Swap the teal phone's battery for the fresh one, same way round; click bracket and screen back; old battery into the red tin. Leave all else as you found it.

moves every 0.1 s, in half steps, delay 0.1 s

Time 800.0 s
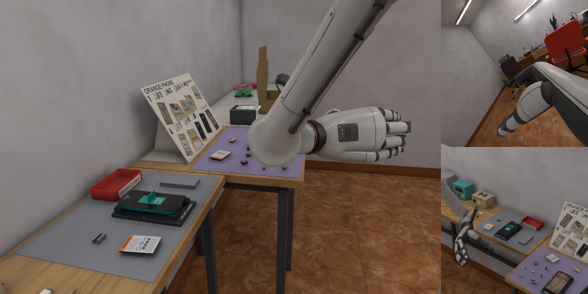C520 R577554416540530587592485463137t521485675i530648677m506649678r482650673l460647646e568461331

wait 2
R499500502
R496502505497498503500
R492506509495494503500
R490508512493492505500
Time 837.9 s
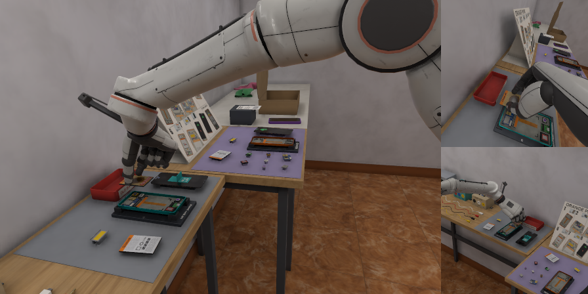C520 R437583423460591511528501596013t522544677i522594678m509564590r486560580l469559572e548498334

R434500568t502520494i503481495
R442506559t502522493i503479493
R455506546
R467508535
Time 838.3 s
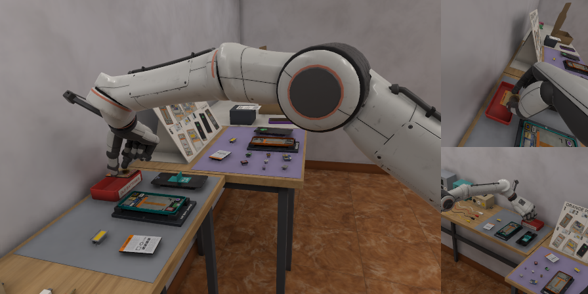C520 R423584437461591511528501596013t522544677i522593678m509564589r485561579l469560572e534517344

R481510520
R491510511503500503500
R499504504t502520494i502481495
Rt501513496i501487497m500500499r500501499
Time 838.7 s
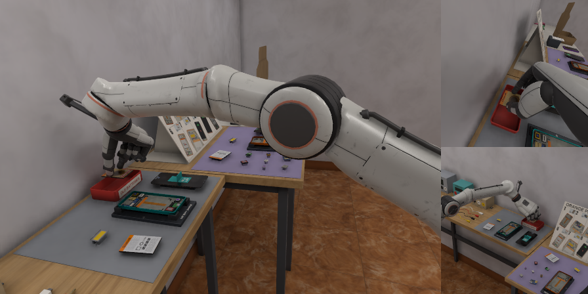C520 R418586441460591512528500596013t522544677i522593678m509564589r485561579l469560572e529527348

Rt501509498i501491498
hold
hold
R501498498t501509497
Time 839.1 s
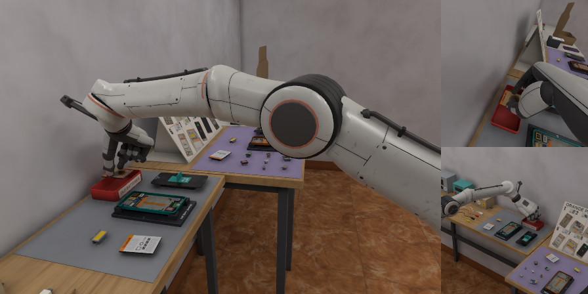C520 R418586441460591512528500596013t522544677i522594678m509564588r486561579l469560572e529527347

R500500497
R498502496
R497504497
R497504497
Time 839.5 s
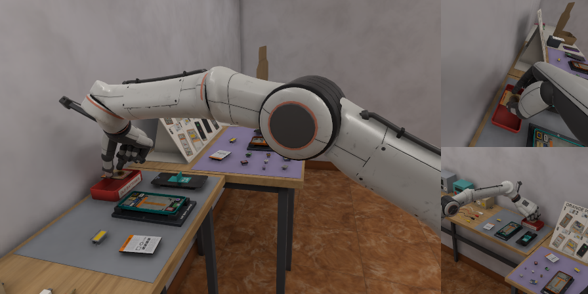C520 R418587441460591512528500596014t522544676i522594678m509564588r486561579l469560572e529527347

R500506497
R501504498
R503506500
R503508500
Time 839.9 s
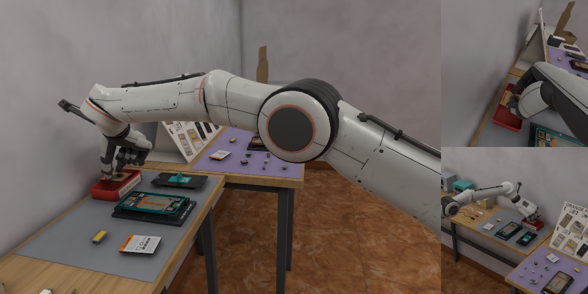C520 R417589440460591512528500596014t522544676i522594678m509564588r486561579l469560572e528528347

R503508500
R503506500
R503506500
R503508500
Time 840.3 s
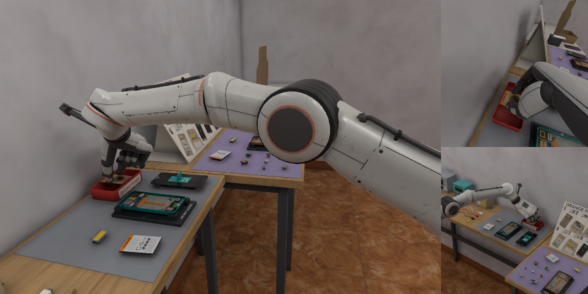C520 R417591440460591512528500596014t522544676i522594678m509564588r486561579l469560572e528528347

R503508500
R503508500
R503506500
R503506500
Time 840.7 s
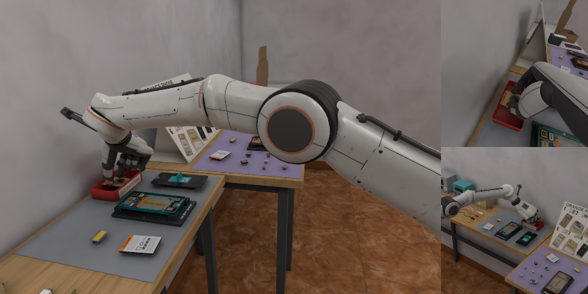C520 R417593440460591512528500596014t522544676i522594678m509564588r486561579l469560572e528529347

R503508500
R503508500
R503508500
R503506500
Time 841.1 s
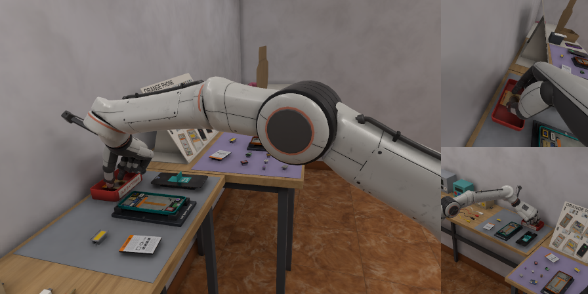C520 R417595440460591512528500596014t522544676i522594678m509564588r486561579l469560572e528529348

R501506498
R501504498
R503502500
hold
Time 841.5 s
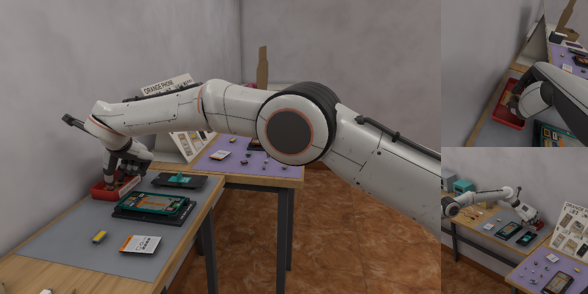C520 R417597440460591512528500596014t522544676i522594678m509564588r486561579l469560572e528529348

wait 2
R503500500
R503502500
R503504500
R503498500t501510497i501490497m500500501
Rt501509498i501491498
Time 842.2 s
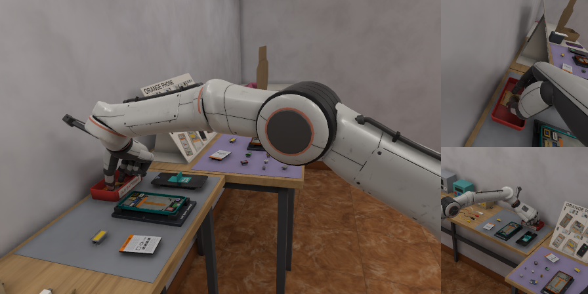C520 R417597440460591512528500596014t522544676i522594678m509564588r486561579l469560572e528529348

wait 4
Rt500508498r500500501l500500501
R501498498t500503499i500496499m500500503r500500504l501498504
Rt500495500i500501500m500498510r500497511l502496506
Rt499491500i499504500r500497508l501497510
Rt499490500i499505500r500499505l501498508
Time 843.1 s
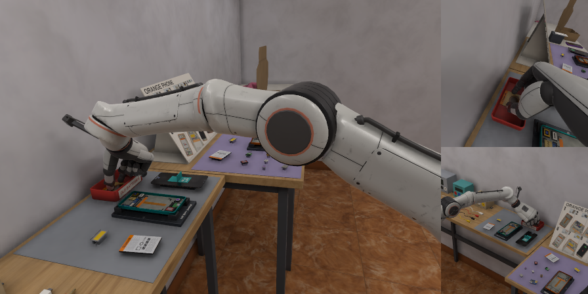C520 R417597440460591512528500596014t522543676i522594678m509562595r486559586l470556577e528529348

Rt499492501i499503500m500500503r500500503
Rm500500503r500500503l501500503
R503498500m500500503r500500503
R503494500t500499500m499500503r500500503
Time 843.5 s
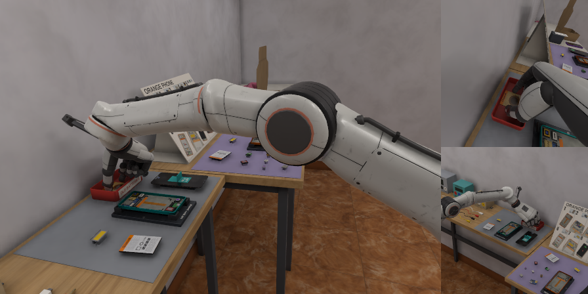C520 R417597440460591512528500596025t521534677i521598678m509562600r486558591l470555584e528529348

R503480500m499500503r500499502
R503464500t500501500m500500503
R503450500m500500503r500499501
R505448494t500502500i500499500
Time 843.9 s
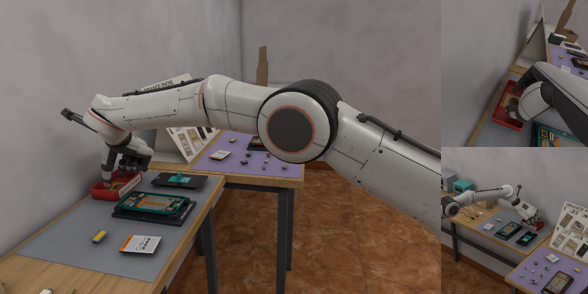C520 R417592440460591512528500596025t521534677i521598678m509561604r486557593l470556585e528529347

R512454479
R523462459500498500500
R535470438500496500500
R543476422500494500500
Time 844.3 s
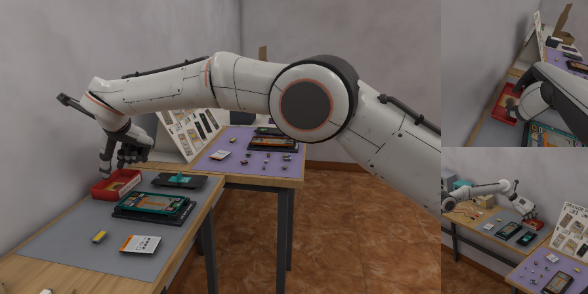C520 R421583434459591512527500596024t521535677i521598678m509561605r486557594l470556585e531520344

R550482414498494499500
R552488408498494499500
R550494410498496499500
R549500408498494499500
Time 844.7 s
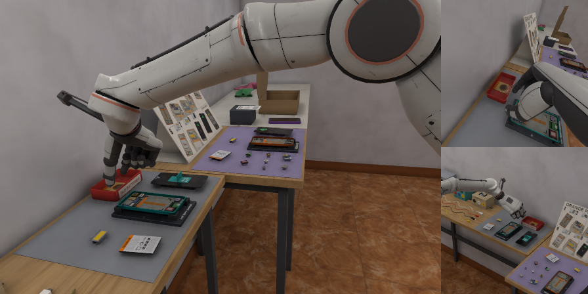C520 R431580415458590511523499597024t521535677i521598678m509561605r486557594l470556585e544501333

R549502408498494499500
R550506407497494497500
R550510410497494497500
R549516411497494497500
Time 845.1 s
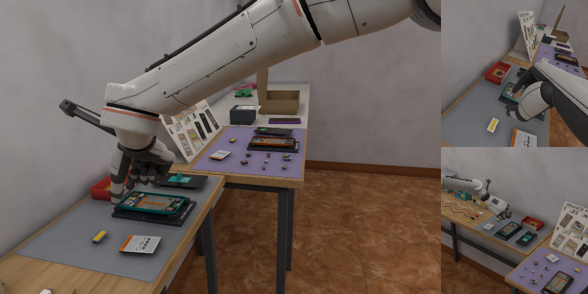C520 R442581395458590509519499598024t521535677i521598678m509561605r486557594l470556585e557489322

R548522413497494497500
R541528425
R529536446498498499500
R518538468498498499500
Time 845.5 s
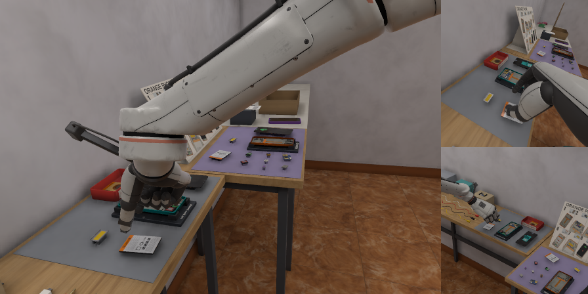C520 R451586377458590508516499599024t521535677i521598678m509561605r486557594l470556585e567484315

R509530486
R503516497
R502504501
hold
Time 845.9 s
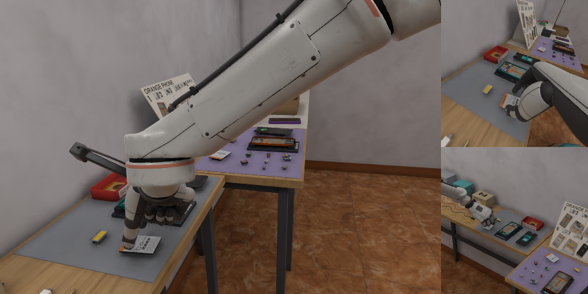C520 R453592374458591507515500599024t521535677i521598678m509561605r486557594l470556585e566484314

R503498500
hold
hold
R503502500
R501506498
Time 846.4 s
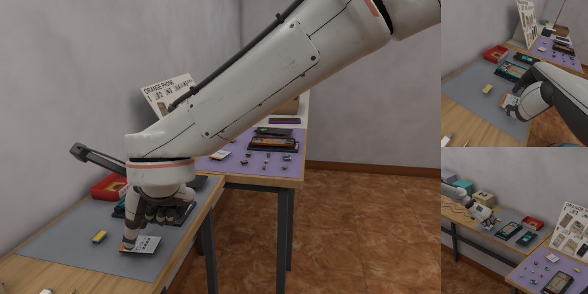C520 R453592374458591507515500599024t521535677i521598678m509561605r486557594l470556585e566484314

R501512498
R503514500
R503512500
R503508500
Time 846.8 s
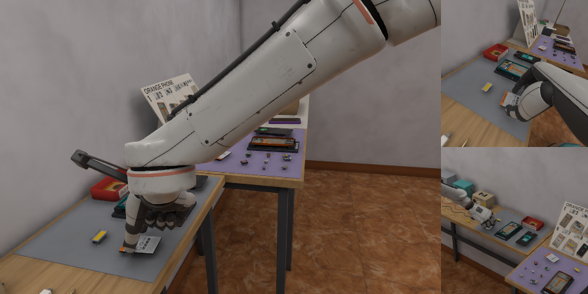C520 R453595374458591507515500599024t521535677i521598678m509561605r486557594l470556585e565485315

R503504500
hold
hold
Rt500504500i500497500
Rt500506500i500494500
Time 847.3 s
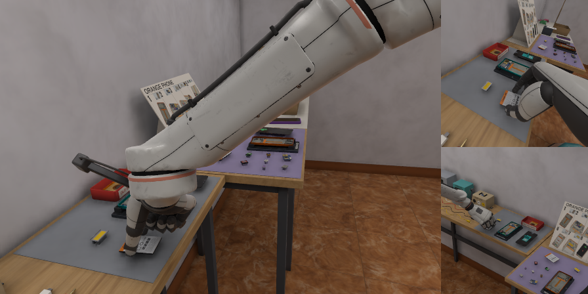C520 R453596374458591507515500599024t521535677i521598678m509561605r486557594l470556585e565485315

hold
Rt500505500i500494500
Rt500505500i500494500
Rt500505500i500494500
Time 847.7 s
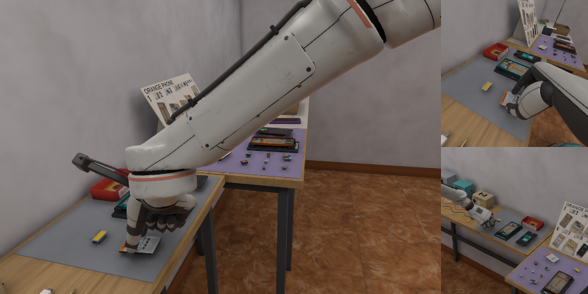C520 R453596374458591507515500599015t521541677i522593679m509561605r486557594l470556585e565485315

Rt500505499i500499499
Ri501494498
Rt501510497i502487496m500500497r500500497l500500498
Rt501517495i503479495m500499495r500500496l501500496
Rt501520494i503477493r500500496
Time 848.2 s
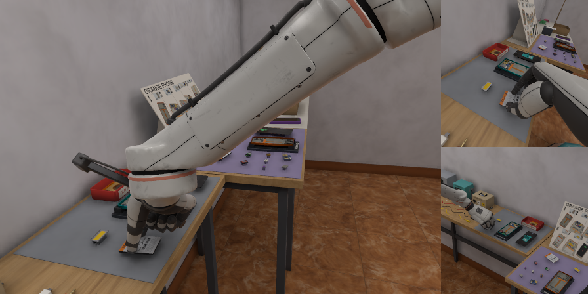C520 R453596374458591507515500599013t522543677i522592679m509562604r486557592l470556584e565485315

Rm500500495r500500496l501501496
Ri503478493m500500495r500500496l501501496
Rr500501496
Rm500500496r500501496l500501497
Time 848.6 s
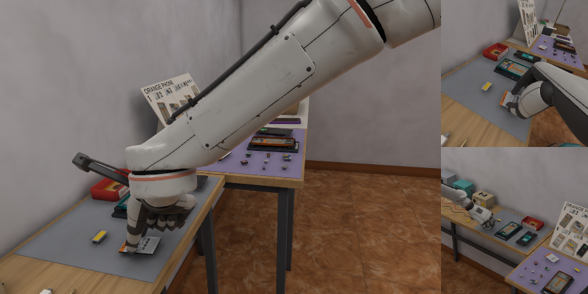C520 R453596374458591507515500599012t522543677i522591679m509561598r486557587l470557578e565485315

R501498498m500500496r500501496l500501497
R501488498
R502476501t501517495i502481494m500500496r499501496l500501497
R501464514500502500500t501512497i501486496m500501496l500501497
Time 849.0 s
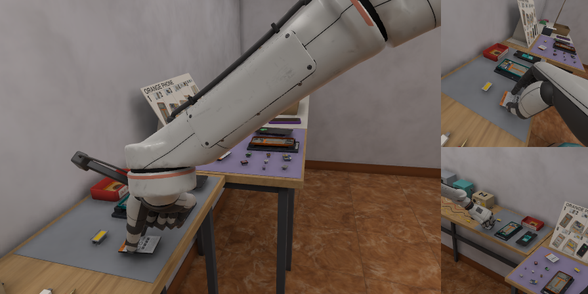C520 R453594374458591507515500599012t521543677i522591679m509561593r486558583l470558575e565485314

R502462530500504500500t501510497i501488497r499502498
R501464552499506502500m500502498r500502499l500501499
R500472572500508500500m500502499r500502499
R499480590500508500500r500502499
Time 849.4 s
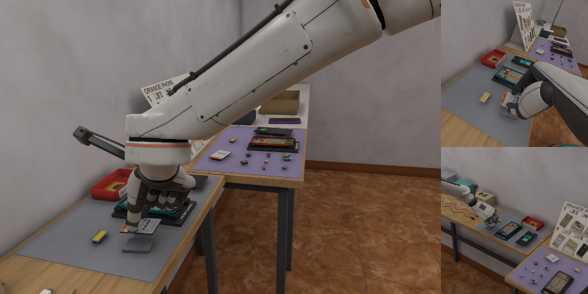C520 R453587382458591508519500598014t521542677i521590679m509563589r486560580l469559573e566484316

R498488594500510500500t501512497i502488497
R499496590502510501500
R500502580502508501500t501514497i502486496
R501508562502506501500t501515496i502484495
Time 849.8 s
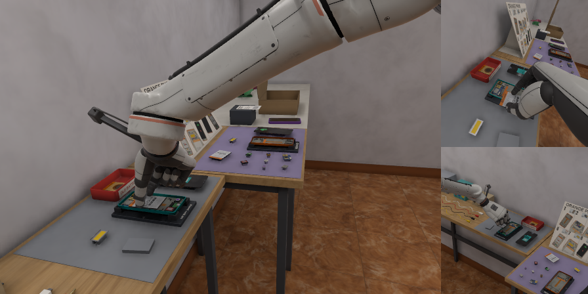C520 R452586402459591510525501597014t521542677i522591679m509564589r486561580l469559572e561487322

R500512544t501517496i502482495
R502514523t502519494i503481494
R502512507t502521494i504479494
R503506500t502519495i503482495
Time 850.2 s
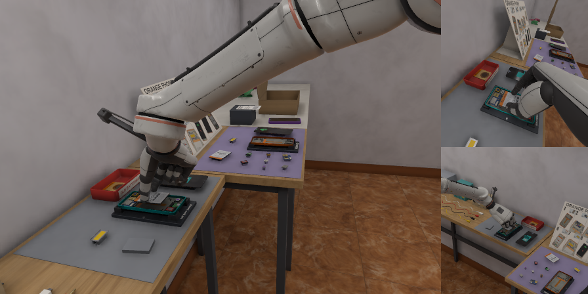C520 R452589410459591510527501596014t521542677i521590679m509564589r486561580l469559572e558490327

Rt501513497i502487497
Rt501510498i501489497
hold
R501498498
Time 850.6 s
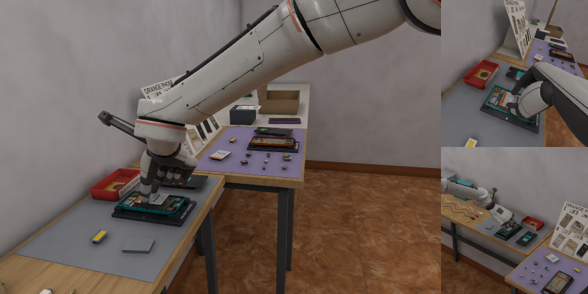C520 R452590410459591511527500596014t521542677i522590679m509564589r486561580l469559572e557490327

Rt501511497
hold
hold
R503500500499502504500
R504506501495506509500
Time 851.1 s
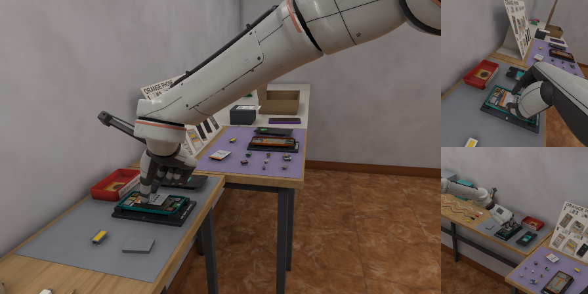C520 R451590410459591511527501596014t521542677i522590679m509564589r486561580l469559572e557490327

R504508501494506511500
R504508501
R504506501
R507502501
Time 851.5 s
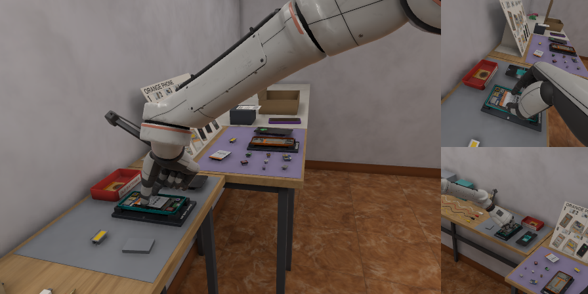C520 R452592410454588510530505595014t521542677i522590679m509564589r486561580l469559572e558490327

R506500502501500498500
R503500500502500494500
R500502497504500493500
R497502497504500493500
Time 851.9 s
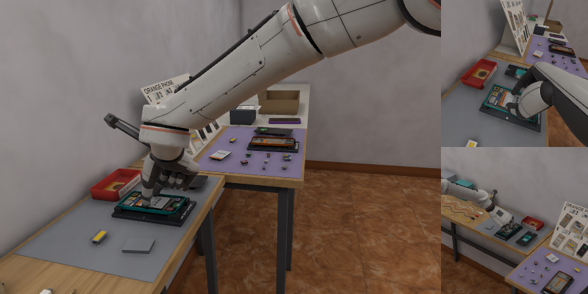C520 R452592410457590511530503595014t522542677i522590679m509564589r486561580l469559572e557490327

hold
R498500499t501513497i501488497
R500500497500500500500t501515496i502486496
Rt501517495i502484495
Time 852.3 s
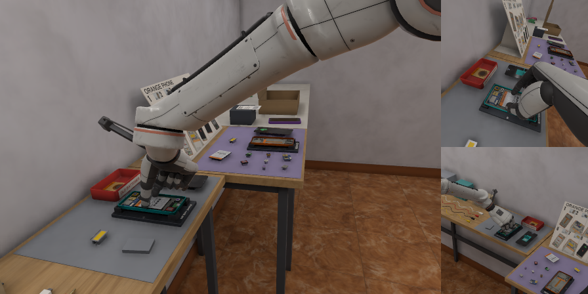C520 R452592410459591512530501595014t521542677i522590679m509564589r486561580l469559572e556491327

Rt501518495i502482494
Rt502520494i503480493
Rt502521494i503479493
Rt502519495i503481494m500500501r499500501l500500501
Rt501509497i501491497m500500503r500497504l501499502
Rt501498499i500502499m500499508r500499507l501498506
Rt500494500i499506500m500498509r500498508l501497506
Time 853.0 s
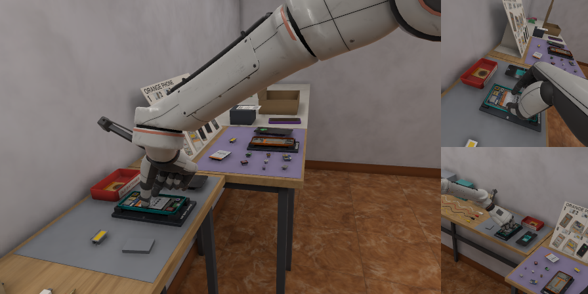C520 R452592410459591512530501595014t521542677i522591678m509564591r486559582l469559574e556491327

Rt500493500i499506500r500499506
Rt500493500i499506500m499500504r500500503l500499502
Rt500495500i500504500m499500503r500500503l500500502
Rt500495501m500500503r500500503l501500502
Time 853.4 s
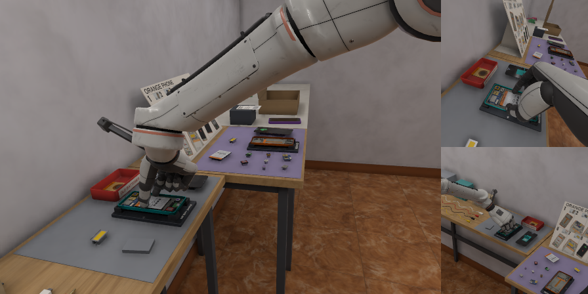C520 R451593410459591512530501595019t522539676i522595678m509562599r486558589l469556580e556491327

R503492500t499495501i499504500m500500503r500500503l501500502
R503482500t499494501m500500503r500500503l501500502
R500476500501494498500t499498500i499502500m500500504r500499502l501499503
R498478499504484495500t501508499i501492499m500500501r500499500l500500501
